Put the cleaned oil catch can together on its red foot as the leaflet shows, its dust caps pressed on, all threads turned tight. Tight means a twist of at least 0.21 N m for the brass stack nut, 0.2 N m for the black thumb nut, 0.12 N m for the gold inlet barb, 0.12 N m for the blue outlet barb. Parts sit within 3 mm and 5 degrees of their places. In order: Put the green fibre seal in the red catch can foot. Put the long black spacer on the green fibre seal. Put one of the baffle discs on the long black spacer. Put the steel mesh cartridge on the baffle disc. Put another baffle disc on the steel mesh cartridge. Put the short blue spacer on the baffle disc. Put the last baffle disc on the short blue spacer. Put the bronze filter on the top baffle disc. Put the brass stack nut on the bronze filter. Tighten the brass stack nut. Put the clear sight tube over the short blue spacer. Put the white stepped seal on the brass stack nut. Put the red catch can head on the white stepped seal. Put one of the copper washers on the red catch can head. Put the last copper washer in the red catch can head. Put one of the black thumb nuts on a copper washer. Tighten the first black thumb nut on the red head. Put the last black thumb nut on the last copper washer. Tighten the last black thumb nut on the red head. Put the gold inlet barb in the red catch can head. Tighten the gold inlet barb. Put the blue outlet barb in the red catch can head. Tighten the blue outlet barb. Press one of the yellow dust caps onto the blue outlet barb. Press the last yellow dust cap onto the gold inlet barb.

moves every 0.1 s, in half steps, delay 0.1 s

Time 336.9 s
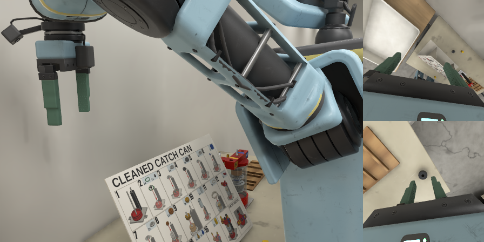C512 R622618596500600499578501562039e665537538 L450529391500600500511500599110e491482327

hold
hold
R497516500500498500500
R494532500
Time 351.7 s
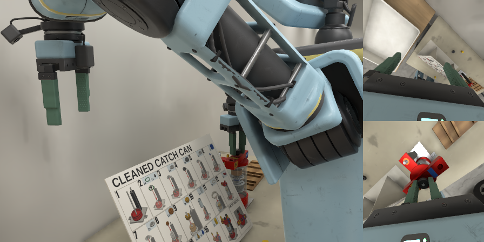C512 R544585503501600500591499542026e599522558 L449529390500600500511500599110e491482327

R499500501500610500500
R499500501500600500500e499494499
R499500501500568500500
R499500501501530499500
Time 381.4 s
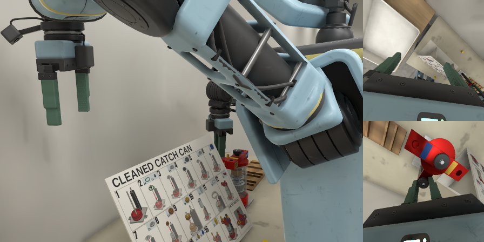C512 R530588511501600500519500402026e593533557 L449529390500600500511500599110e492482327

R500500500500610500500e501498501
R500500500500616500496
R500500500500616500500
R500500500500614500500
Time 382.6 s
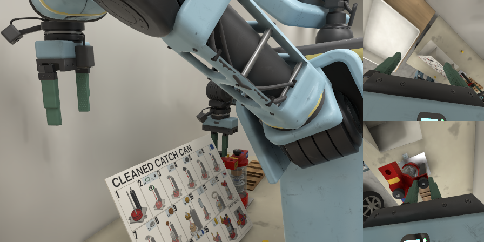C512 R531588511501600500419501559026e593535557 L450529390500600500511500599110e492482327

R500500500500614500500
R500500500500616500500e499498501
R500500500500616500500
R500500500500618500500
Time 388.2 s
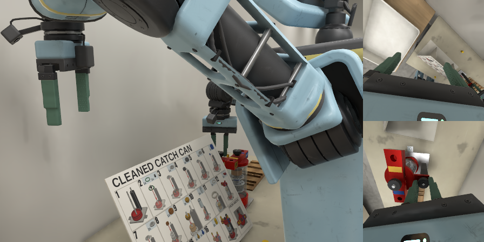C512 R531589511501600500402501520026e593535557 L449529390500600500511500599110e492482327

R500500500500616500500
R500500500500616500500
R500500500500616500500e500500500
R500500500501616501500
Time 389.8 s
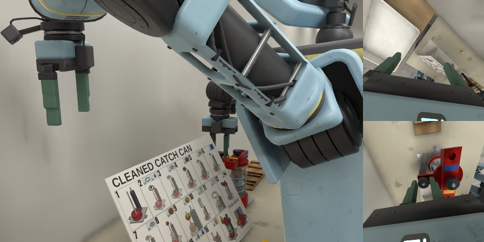C512 R530589511501600500590499456036e593537556 L449529390500600500511500599110e492482327

R500500500500426500500
R500500500500398500500
R500500500500388500500e501492501
R500500500500386500500
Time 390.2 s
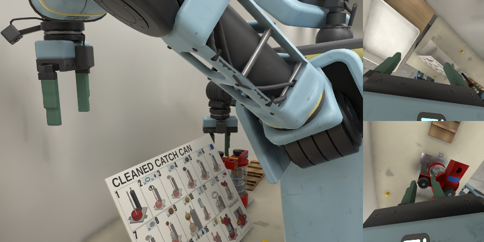C512 R530589511501600500599499512036e593537556 L449529390500600500511500599110e492482327

R500500500500386500500
R500500500500384500500
R500500500500384500500
R500500500500384500500e501492501
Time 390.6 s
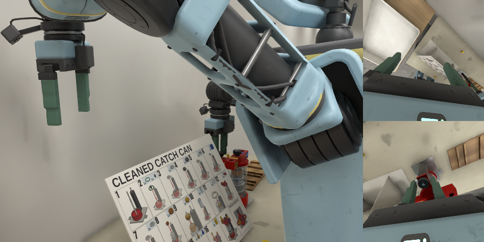C512 R531589511501600500557500582036e593536556 L449529390500600500511500599110e492482327

R500500500500386500500
R500500500500386500500
R500500500500384500500
R500500500500384500500
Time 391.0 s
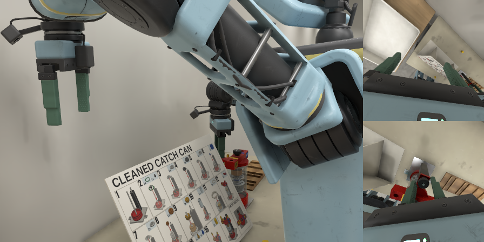C512 R531589511501600500476500597036e593535556 L449529390500600500511500599110e492482327

R500500500500384500500e501492501
R500500500500384500500
R500500500500384500500
R500500500500384500500
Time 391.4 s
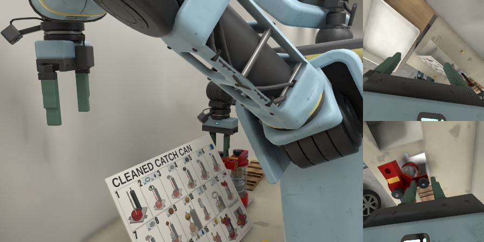C512 R530589511500600500411500546036e593534557 L449529390500600500511500599110e492482327

R500500500500384500500
R500500500500386500500e500492500
R500500500500386500500
R500500500500386500500
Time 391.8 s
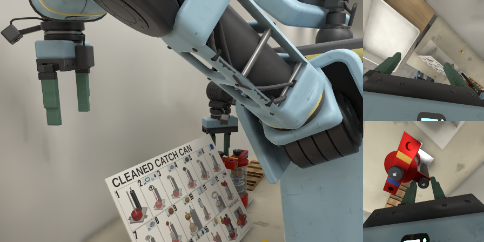C512 R530589511500600500407500463036e593534557 L450529390500600500511500599110e492482327

R500500500501384499500
R500500500501384499500
R500500500500386500500e500494500
R500500500500400500500
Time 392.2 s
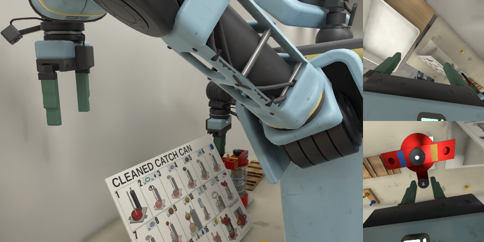C512 R530589511500600500466500406036e593534557 L449529390500600500511500599110e492482327

R500500500500418500500
R500500500500448500500
hold
R500500500500496500500
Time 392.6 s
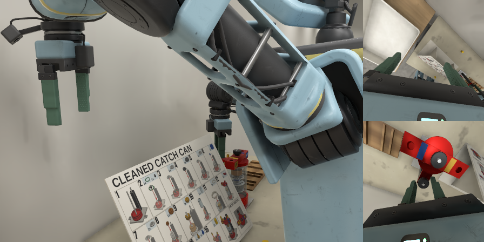C512 R531589511500600500515500401036e593533557 L450529390500600500511500599110e492482327

hold
R500500500500502500481
R500500500500514500500
R500500500500534500500
R500500500500564500500
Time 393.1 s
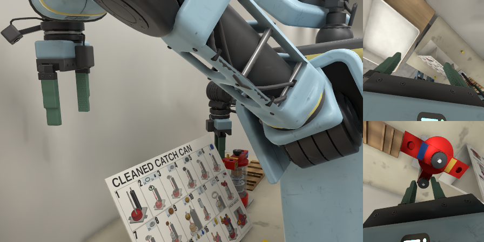C512 R531589511500600500513500401036e593533557 L449529390500600500511500599110e492482327

R500500500500592500500
R500500500500608500500e499496501
R500500500500612500500
R500500500500612500500
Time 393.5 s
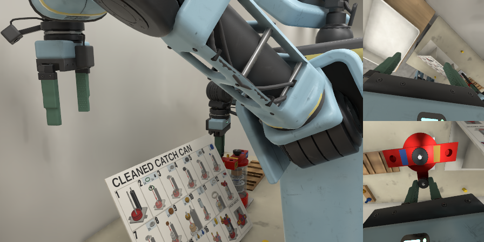C512 R531589511500600500454500411025e593534557 L449529390500600500511500599110e492482327

R500500500500612500500
R500500500500612500500
R500500500500614500500e501498499
R500500500500612500500
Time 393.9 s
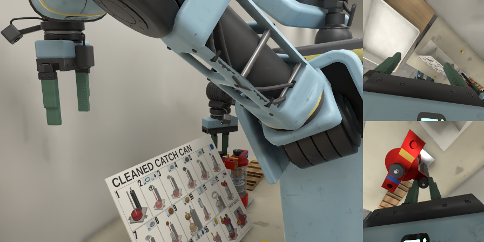C512 R531589511500600500403500474025e593535557 L450529390500600500512500599110e492482327

R500500500500612500500
R500500500500600500500
R500500500500578500500
R500500500500566500500
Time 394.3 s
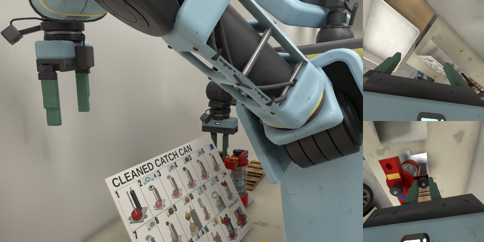C512 R531589511501600500414501550025e593535556 L449529390500600500511500599110e492482327

R500500500500562500500e501496501
R500500500500562500500
R500500500500560500500
R500500500500560500500
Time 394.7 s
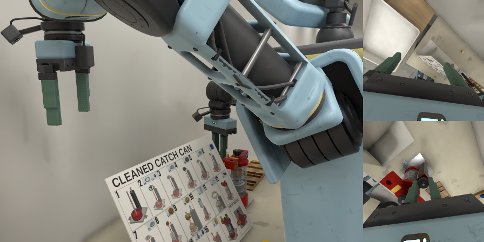C512 R531589511501600500446500584025e593535556 L450529390500600500511500599110e492482327

R500500500500560500500
R500500500500562500500
R500500500500562500500
R500500500500562500500e500496500
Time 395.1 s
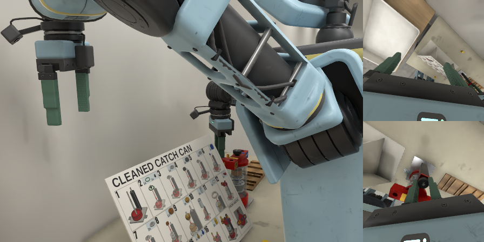C512 R531589511501600500482500598025e593536556 L449529390500600500511500599110e492482327

R500500500500562500500
R500500500500562500500
R500500500500560500500
R500500500500560500500
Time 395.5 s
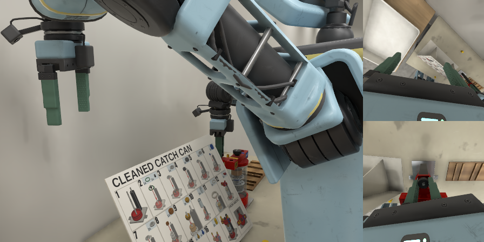C512 R531589511501600500533500594025e593536556 L449529390500600500511500599110e492482327

R500500500500560500500
R500500500500562500500
R500500500500562500500
R500500500500550500500
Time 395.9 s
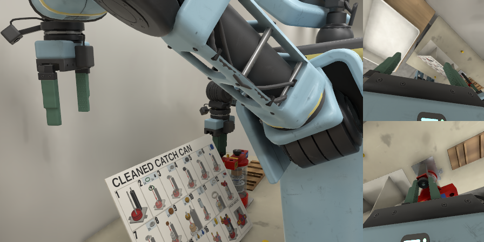C512 R531589511501600500571500571025e593536556 L449529390500600500511500599110e492482327

R500500500500500500500
hold
hold
hold
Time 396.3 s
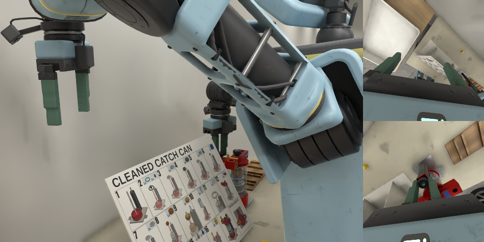C512 R531589511500600500579500562025e593537556 L449529390500600500512500599110e492482327

hold
R500500500500502500500
R500500500500522500500
R500500500500544500500
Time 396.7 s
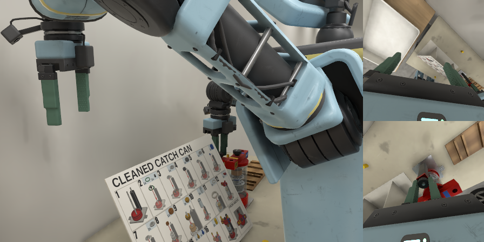C512 R531589511500600500579500561025e593537556 L449529390500600500511500599110e492482327

R500500500500556500500
R500500500500554500500
R500500500500534500500
hold
